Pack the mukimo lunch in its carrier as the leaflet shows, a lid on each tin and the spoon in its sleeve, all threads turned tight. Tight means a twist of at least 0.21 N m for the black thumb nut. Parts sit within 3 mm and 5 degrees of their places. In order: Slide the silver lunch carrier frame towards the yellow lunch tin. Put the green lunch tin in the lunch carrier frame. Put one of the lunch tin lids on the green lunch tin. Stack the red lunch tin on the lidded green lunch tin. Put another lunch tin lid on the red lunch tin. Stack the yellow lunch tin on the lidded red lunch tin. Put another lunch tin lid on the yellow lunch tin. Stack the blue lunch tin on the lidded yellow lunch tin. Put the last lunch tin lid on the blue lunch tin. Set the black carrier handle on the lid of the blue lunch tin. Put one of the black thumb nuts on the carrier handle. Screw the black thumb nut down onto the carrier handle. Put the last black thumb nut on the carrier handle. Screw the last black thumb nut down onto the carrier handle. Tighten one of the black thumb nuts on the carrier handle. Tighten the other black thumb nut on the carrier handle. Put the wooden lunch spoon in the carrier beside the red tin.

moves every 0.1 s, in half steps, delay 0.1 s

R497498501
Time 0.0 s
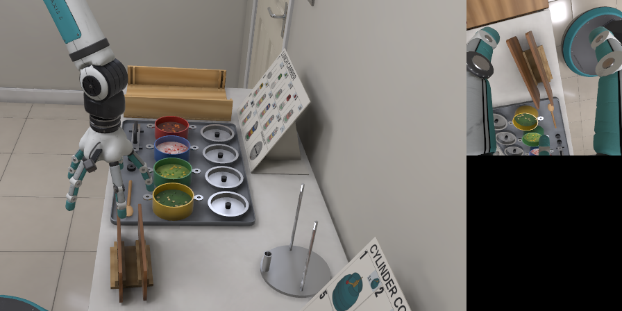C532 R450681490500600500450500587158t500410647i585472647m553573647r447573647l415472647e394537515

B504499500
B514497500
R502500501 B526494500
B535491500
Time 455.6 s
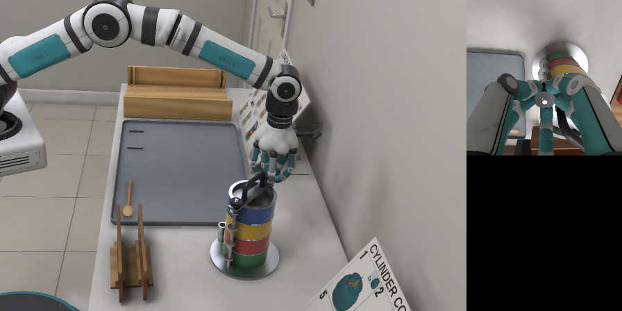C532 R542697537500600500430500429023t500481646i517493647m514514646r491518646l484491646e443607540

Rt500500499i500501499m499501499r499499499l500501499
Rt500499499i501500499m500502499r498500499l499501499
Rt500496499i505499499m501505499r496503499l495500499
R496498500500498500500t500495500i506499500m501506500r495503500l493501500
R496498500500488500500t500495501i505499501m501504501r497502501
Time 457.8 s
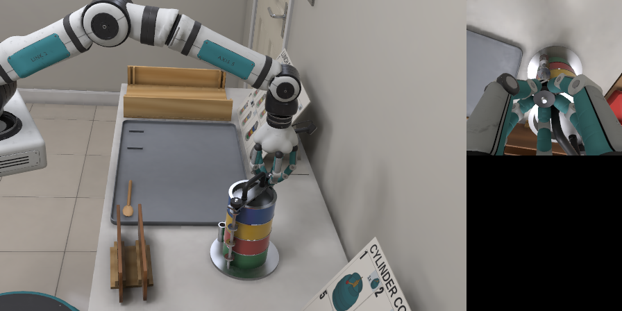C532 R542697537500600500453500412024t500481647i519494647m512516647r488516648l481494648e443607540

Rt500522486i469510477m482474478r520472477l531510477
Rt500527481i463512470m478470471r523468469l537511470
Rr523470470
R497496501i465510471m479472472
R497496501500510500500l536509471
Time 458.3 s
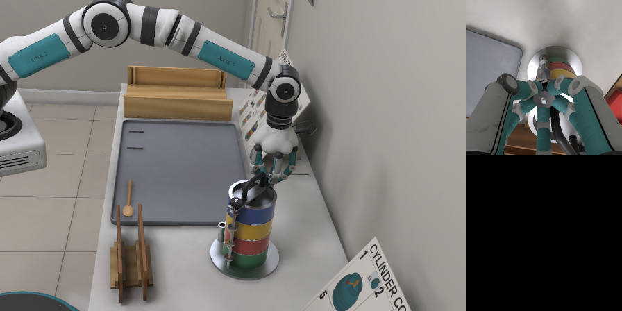C532 R541697537500600500453500412019t500482645i517496646m511514645r489514646l482495646e443607540

R497496501500526500500m478472472
R497496501498536499500
R497494501498538499500i465510471m476474472l536506471
R498494499500528500500
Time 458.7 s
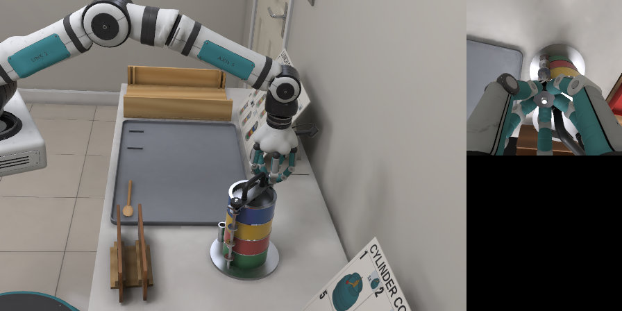C532 R541697537500600500439500420019t500482645i517494646m513512645r491515646l482498645e443607540

Ri465513471m473476472r518468471l536502472
Ri465515471m471477472r517468472l536500473
hold
Rr516467472l537499473
hold
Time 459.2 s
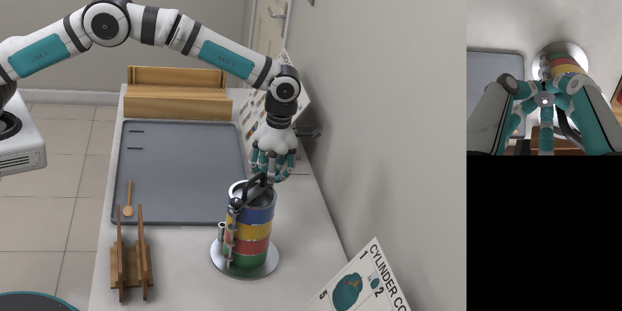C532 R541697538500600500431500428020t500482645i517492646m515511645r493516646l483498645e443607540

Ri466516470m470478471l536501472
Ri466516471r516466471l531514474
Rt501526482r516466470l530516474
hold
hold
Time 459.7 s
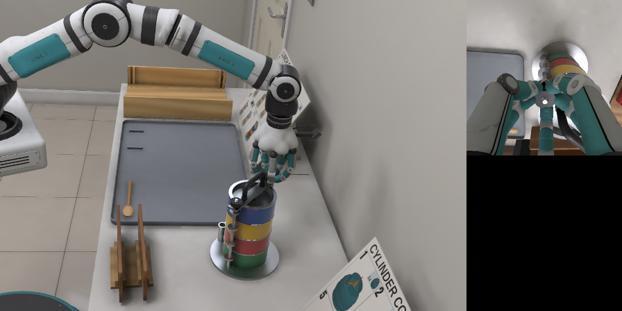C532 R541697538500600500431500428020t500483645i517493646m514512645r493516646l487490645e443607540

Rt501525483m470477471l530516474
Rt501525483r515465471l530517474
Rt501525483i467515472
Rt501525483m469477471r515464470l530518474
Rt502525483
Rt502524483r515464470l529518473
Rt502524483m469477470l529519473
Rt502524483r514463469
Rt502524483i468515473
Rt502524483l529520473
Rt502524483
Rt502524484
Rt502524484m469477470l529521473
Rt502524484r514462469
Rt502523484i469515474
Rt503523484r513462469
Rt503523484m468477470l528522473
Rt503523484r513462468
Rt503523484
Rt503523484r513461468l529522473
Rt503523485i470514475l528523473
Rt503523485
Rt503523485m468477469
Rt503523485l528523473
Rt502516490i478510484m477479478r514470477l522517482
R494496499500504500500t501505497i493504496m492495495r503490495l507505496
Rt500499500i501500500m500501500r499500500l500501500
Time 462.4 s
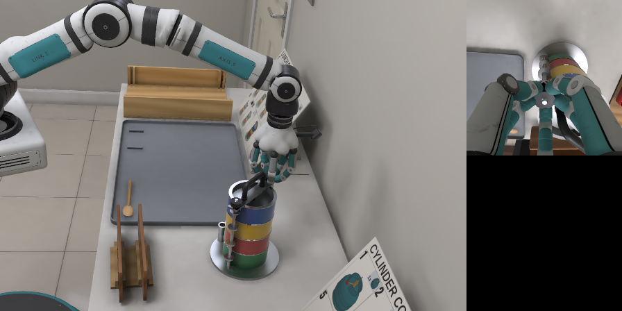C532 R542697537500600500431500428020t500483645i516494646m513513646r491517646l485492645e443607540

Rr499500500l499500500
Rm499501500r499500500
Rt500500499i500501499m499501499l499501499
R497496498t500498499i502500499m500503499r498502499l497501499
Rt500492500i508499500m502507500r493506500l491500500
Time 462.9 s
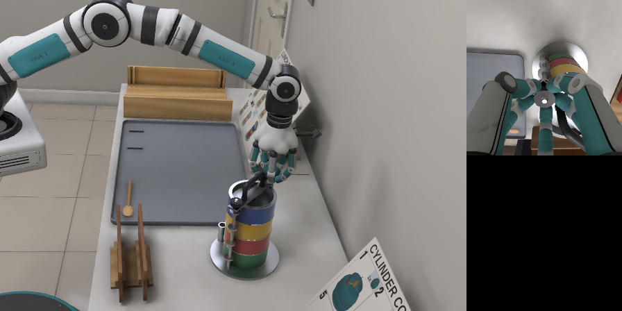C532 R542697537500600500430500429026t500480646i519493646m515515646r490518647l482490646e443607540

R497494501t500489501i511498500m504509501r493507500l488499501
R497484501i508498501m503507501r494505500l491499501
R497468501t500497501l496500501
R497450501r499500500
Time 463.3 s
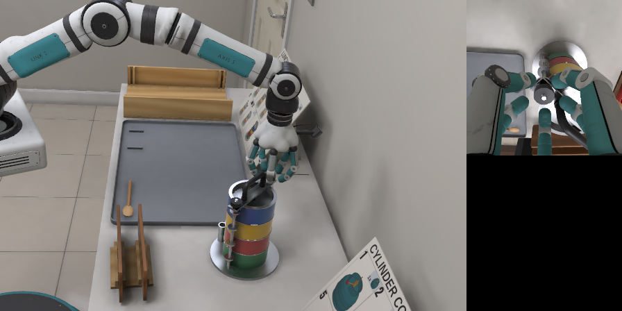C532 R542694537500600500430500429044t500469646i528491646m518523646r483524647l472490646e443607540

R497440501
R496442500
R497454501
R497474501
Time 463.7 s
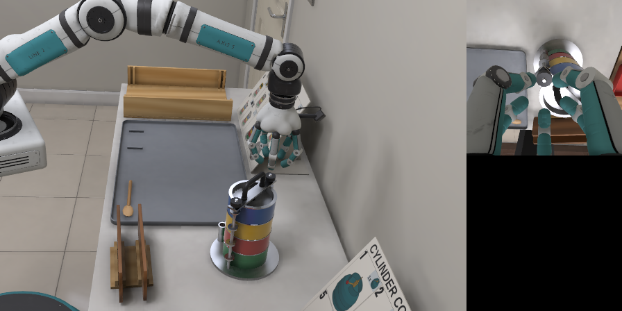C532 R541683537500600500430500429044t500470647i528491646m518524646r483524647l472490647e441604540

hold
R498498499
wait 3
Rt500496501i506498502m502503501r497503501l494498502
Rt500481505i523492505m511516505r488516505l477493505
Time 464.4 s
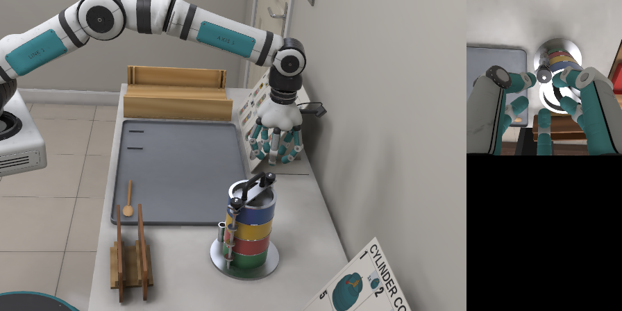C532 R541681537500600500430500429044t500470647i528491646m518524646r483524647l472490647e441603540

Rt500462505i549484502m524533505r476533505l451484502
Rt500453500i569477487m529541500r471541500l431478487
Rt500460495m524534495r476534495l446483483
Rt500476494i531490485l469490485
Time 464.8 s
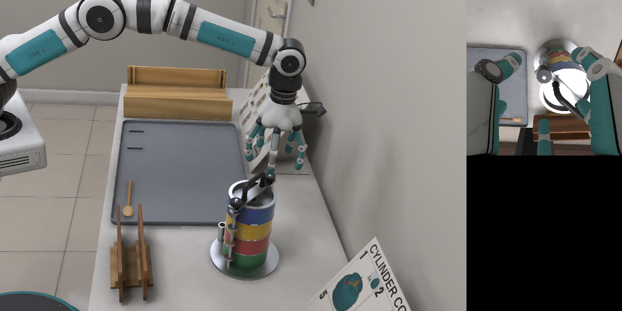C532 R541681537500600500430500429116t500434652i574476650m539553652r461553652l426476650e441603540

Ri513496491l487496491
Ri511497491l491497493
Rt500499500l492497494
Rt500501501l494498495
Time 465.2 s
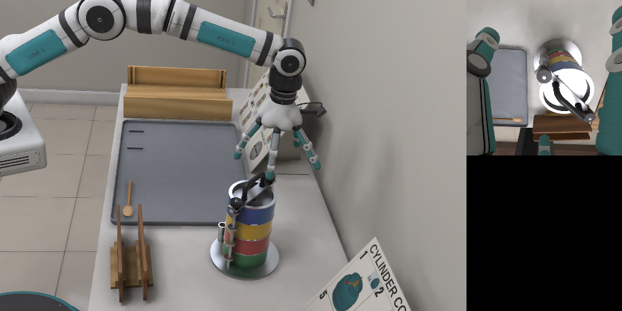C532 R541681537500600500430500429158t500410646i607465634m552573647r448573647l394466634e441603540

R479494500500506500500t500508501m498497500r502497500
R452490500500514500500t500511500m496494500r504494500
R424484500501524498500t500511500m495492500r505492500l499500499
R403484500500532500500t500508499m494492499r506492499
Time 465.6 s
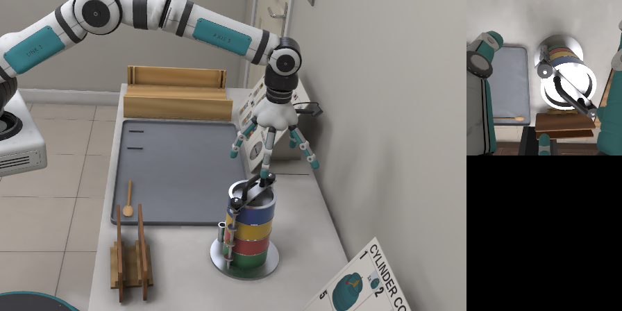C532 R537681537500600500426500432153t500417647i612464630m550569647r450569647l388464630e437599540

R392492495500534500500t500506499m494492499r506492499
R389504491500534500500t500505500m494492500r506492500
R392520486499534502500t500505500m494491500r506492500
R397534482499532502500t500506500m494491500r506491500
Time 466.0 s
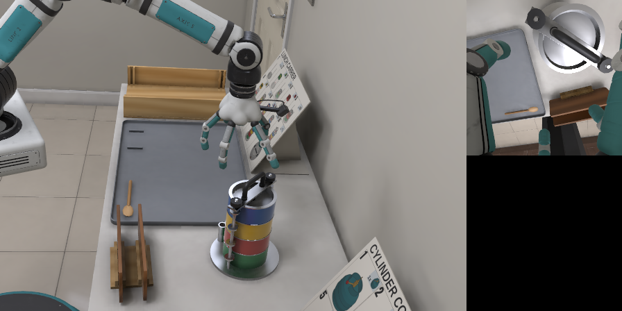C532 R515680536501600500412501452130t500427647i612464630m543559646r457559647l387464629e419583540

R410554480499530502500t500507500m493491500r507491500
R425574478502530501500t500507500m493491500r507491500
R443590479502530501500t500508500m493490500r507490500
R456598479500526500500t500508500m493490500r507490500
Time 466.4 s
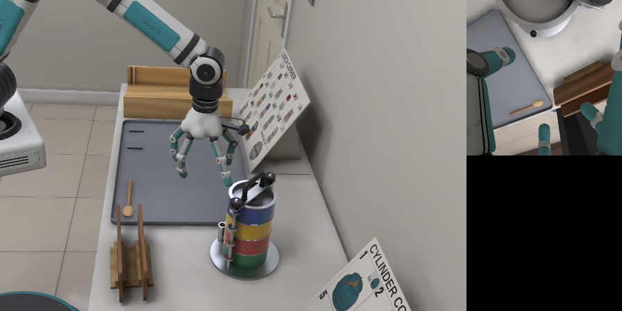C532 R496691532501600500403501474107t500435647i612464630m535548647r465549647l387464629e409577539

R463588481499518502500t500508500m493490500r507490500
R464570486500512500500t500508500m493491496r507491496
R474542492t500508500m493491492r507490492
R486516496t500510500m493491489r506491489
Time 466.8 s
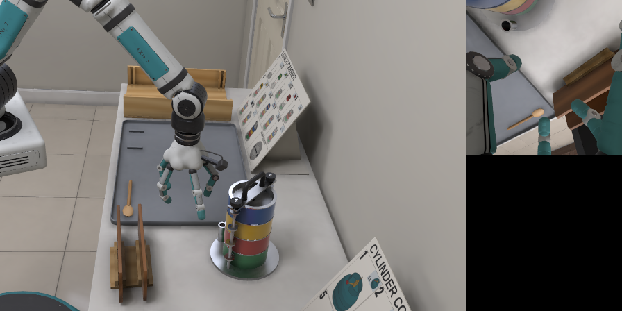C532 R488710529500600500401500489081t500445647i612464630m526536646r474537646l387464629e413579537

Rt500510498m494491490r506492490
Rt500511494m494492494r506492494
Rt500511490m494491497r506492497
Rt500511489m494492499r506492499
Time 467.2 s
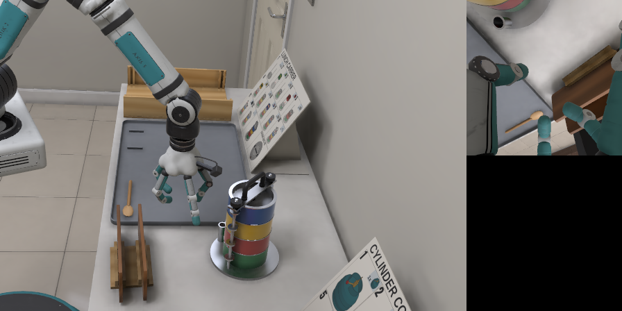C532 R486712528500600500401500490054t500457644i612464630m518525634r482526634l387464629e413579537

Rt500510492m497495499r503495499 B500502500
Rt500510496m497495500r503495500 B499510500
Rt500508499m498497500r502496500 B497521500
Rt500506500 B495533500
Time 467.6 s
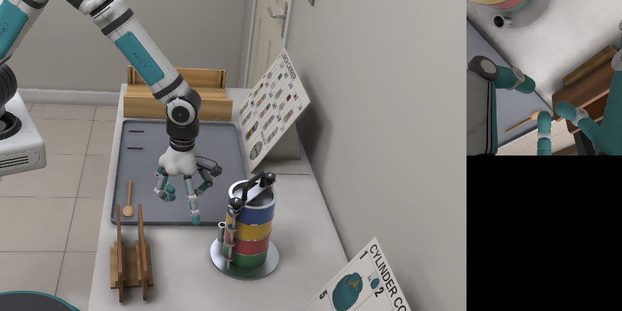C532 R486712529500600500401500490033t500471633i612464630m513518633r487518633l387464629e412579538

Rt500505500 B494543500
Rt500502499 B493550500
Rt500504498i499500501m498497498r502498498l502500502 B492556500
Rt500501500i501500500m499500500r501500500l500499500 B491559500
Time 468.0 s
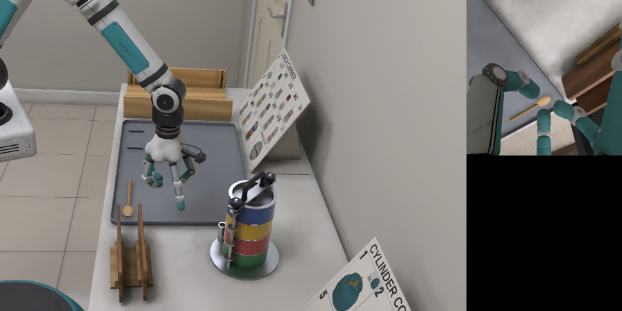C532 R475712543500600500401500490024t500478633i612464630m512516633r488515633l387464629e401579552

Rt500501499m499499499r501500499l500499500 B491560500
Rt500501501m501501501r500501501l499500499 B492558500
B493554500
Ri501499499 B493547500
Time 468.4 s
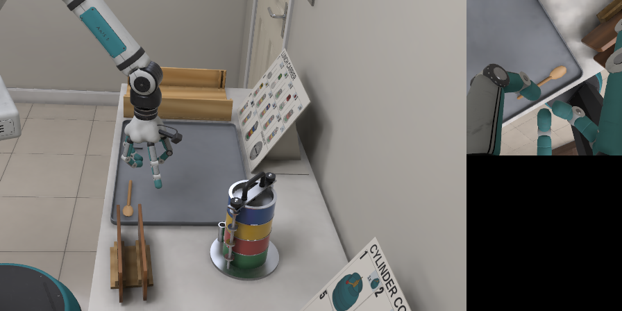C532 R459712563501600500401501490022t500480632i612464630m510514632r490515632l387463629e386579572

B494539500
B496529501
B498517501
hold
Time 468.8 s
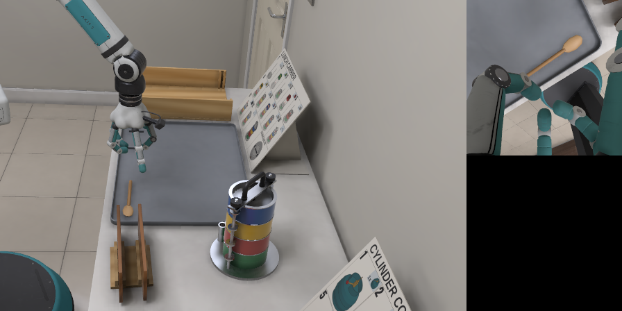C532 R448712578501600500401501490022t500481633i613463629m511515633r489515633l387463629e375579586

hold
hold
hold
hold
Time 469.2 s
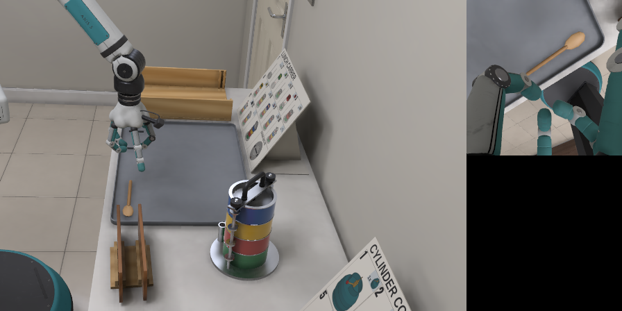C532 R448712578500600500401500490022t500481633i613463629m511515633r489515633l387463629e374579587

hold
hold
R499524495
R500550493
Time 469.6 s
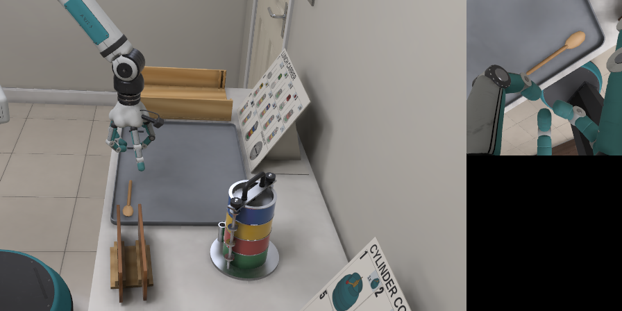C532 R447712579500600500401500490022t500481633i613463629m511515633r489515633l387463629e374579587

R499570495
R499576495500498500500
R498580496
R498578499
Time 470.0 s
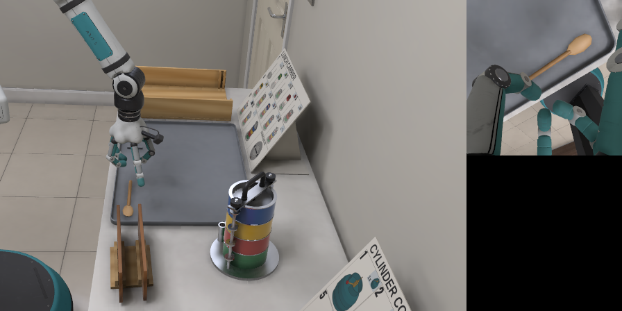C532 R447726577500600500401500489022t500481633i613463629m511515633r489515633l387463629e383585586

R498576499
R498572499
R498558499
R497542501
